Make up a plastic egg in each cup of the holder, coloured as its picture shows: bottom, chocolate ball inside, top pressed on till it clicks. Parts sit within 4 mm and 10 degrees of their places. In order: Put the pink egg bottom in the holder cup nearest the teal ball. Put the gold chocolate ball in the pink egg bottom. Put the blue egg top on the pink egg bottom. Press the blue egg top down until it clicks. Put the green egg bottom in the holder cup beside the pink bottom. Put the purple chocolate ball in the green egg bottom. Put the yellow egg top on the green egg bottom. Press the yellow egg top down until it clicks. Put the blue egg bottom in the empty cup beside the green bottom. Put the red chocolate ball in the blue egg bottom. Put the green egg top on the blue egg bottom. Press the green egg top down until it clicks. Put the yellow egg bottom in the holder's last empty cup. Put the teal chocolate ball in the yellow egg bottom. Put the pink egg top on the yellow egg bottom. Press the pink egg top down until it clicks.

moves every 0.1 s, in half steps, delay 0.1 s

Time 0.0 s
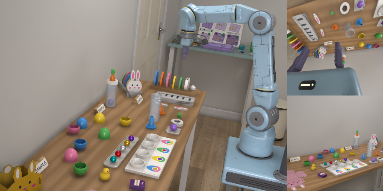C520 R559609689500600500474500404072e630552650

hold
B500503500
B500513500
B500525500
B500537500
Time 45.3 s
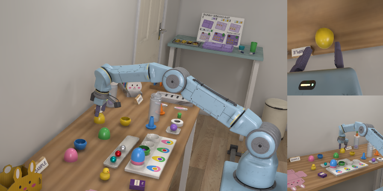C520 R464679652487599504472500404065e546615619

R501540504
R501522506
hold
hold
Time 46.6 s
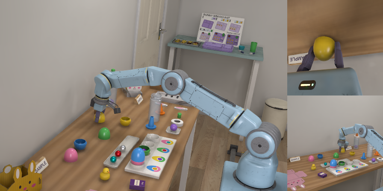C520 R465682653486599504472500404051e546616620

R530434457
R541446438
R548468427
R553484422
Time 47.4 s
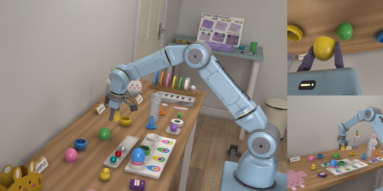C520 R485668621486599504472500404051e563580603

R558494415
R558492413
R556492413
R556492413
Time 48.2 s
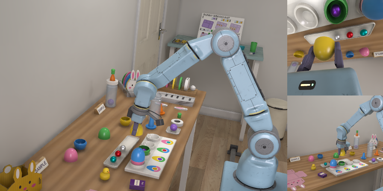C520 R511665584486599504472500404051e581563583

R534508447
R520512469
R508514487
R500510498
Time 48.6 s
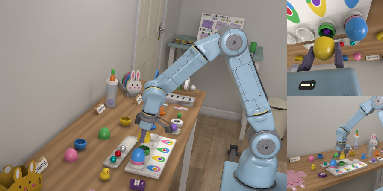C520 R516667576486599504472500404051e583562580

R500504500
hold
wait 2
R503514496
R505526495
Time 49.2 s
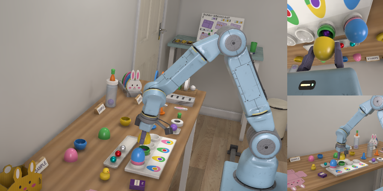C520 R516668576487599504472500404051e582562580

R505532497
R502528498
R500522498
R500514500500502500506
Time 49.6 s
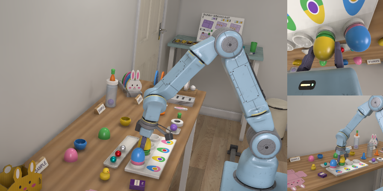C520 R516674575487599504472500404051e578564579

hold
R500500500500500500500
hold
R500500500
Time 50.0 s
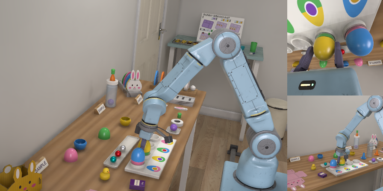C520 R516676575487599504471500404057e578565579

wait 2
R500498498
R499492496
R499478496
R500462500499500496500
R504448511496500487500
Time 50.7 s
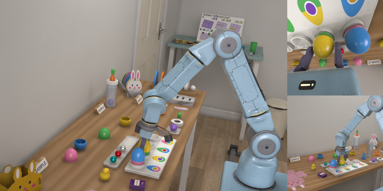C520 R516672574487599504471500404057e581563579

R508448522495500483500
R512470537495500485500
R512498545496500487500
R507516532
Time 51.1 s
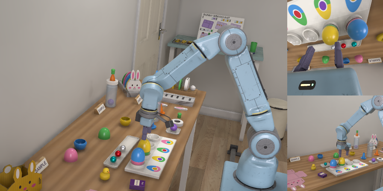C520 R518664580498600501471500404057e583562584

R502520511
R502518500
R500520500
R500522500
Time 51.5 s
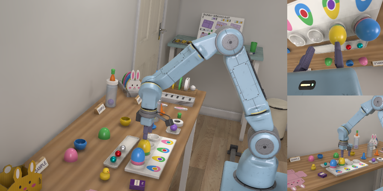C520 R519666583499600500471500404057e581563585

hold
hold
R502508500
R498496500
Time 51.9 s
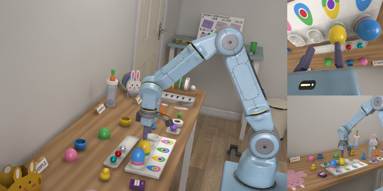C520 R519666583499600500471500404057e582563585

R486488500
R467484500500498500508
R437494499500496500500
R413504499500494500500
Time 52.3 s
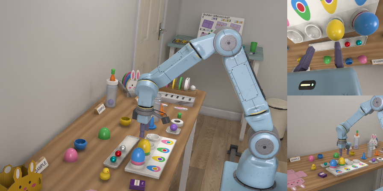C520 R514664583500600500472500404059e580564585

R401508499500492500500
R396506500500492500500
R396508500500492500500
R398508500500490500500
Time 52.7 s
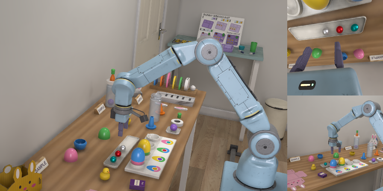C520 R492665583500600500478500402065e566574586

R399508498500490502500
R399508498500492502500
R409506500500492502500
R419506500502494500500
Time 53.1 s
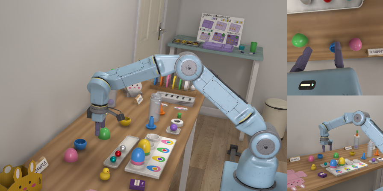C520 R468667583500600500486500401065e546595585

R431506500502496500500
R441516498500496502500
R457520500
R478516500
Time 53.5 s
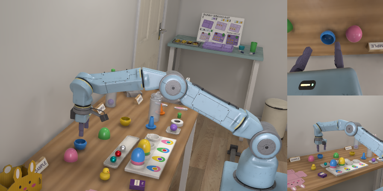C520 R456669583500600500488500401065e538609583

R492510499
hold
R500502500
hold
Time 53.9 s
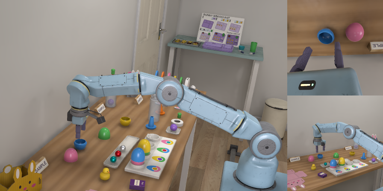C520 R454671583500600500488500401065e536614583

hold
hold
R500518500
R502538500
R502548502
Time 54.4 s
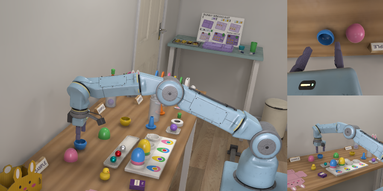C520 R454675583500600500488500401065e535615583

R502546502
R499534504
R501516508
R501504506
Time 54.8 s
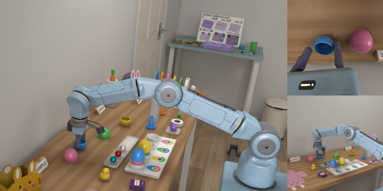C520 R454683583500600500488500401065e535617584

hold
hold
R500500500500500500485
hold
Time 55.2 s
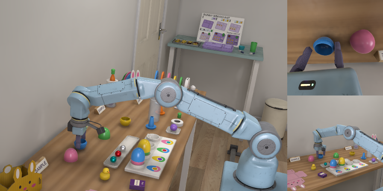C520 R455683584500600500488500401063e535617584

hold
hold
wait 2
R500482500
R504460501
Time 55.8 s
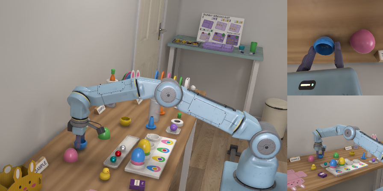C520 R455682584500600500488500401051e535616584

R526440505500502500500
R549434509500504500500
R567448512500506500500e555402522
R579472512500506498500
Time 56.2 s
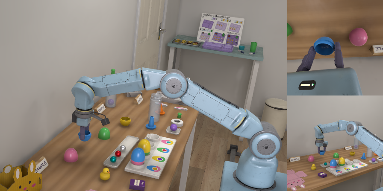C520 R460671585499600500487500401051e540605585

R589488516500506498500
R597492515500508500500
R601496516500508500500
R600498518500508500500
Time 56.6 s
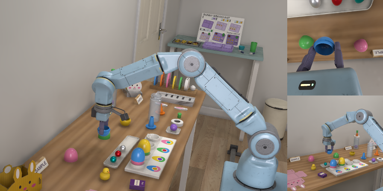C520 R482667588499600500481500402051e558581590

R603498516500508498500
R603496516498508498500
R601496516498506498500
R598498518500506498500
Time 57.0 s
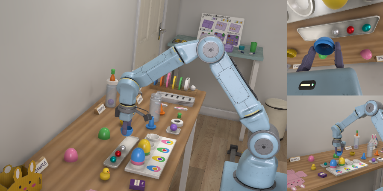C520 R501667591499600500475500403051e570571590

R587502514500506500500
R565510510500504500500
R537516507
R516516503
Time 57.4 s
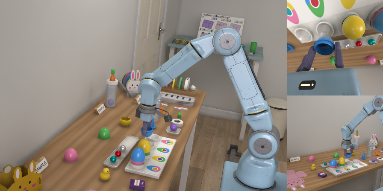C520 R520667594499600500472500404051e582563590

R504510501
R500504500
hold
hold
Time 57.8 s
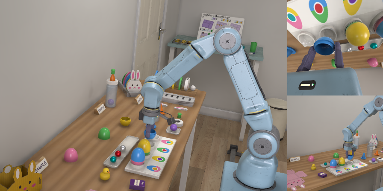C520 R522669595500600500471500404051e582563590

hold
R500516498
R501532494
R499540494
R498536498
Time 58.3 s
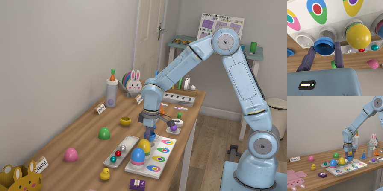C520 R522673594500600500472500404051e580565591

R500526500
R502514500500500500506
hold
R500502500
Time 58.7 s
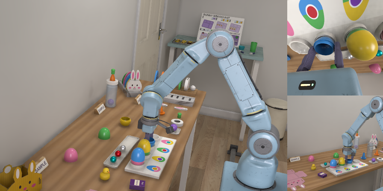C520 R522679594500600500472500404052e576567591

hold
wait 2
R500498500
R498492498
R499476496
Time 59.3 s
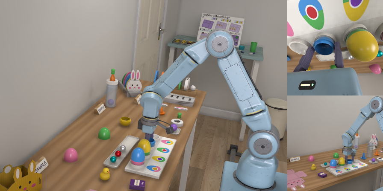C520 R522679594500600500472500404057e576567591

R500458498500500498500
R500432500499500496500
R493416495497502491477
R469432478496502487500
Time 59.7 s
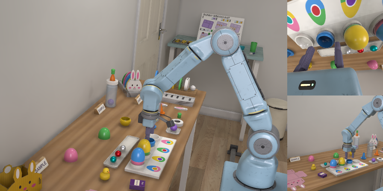C520 R522669593501600500472500404057e581564590

R442464463495500485500
R423502454495500483500
R421530451495502483500
R421546451495502485500
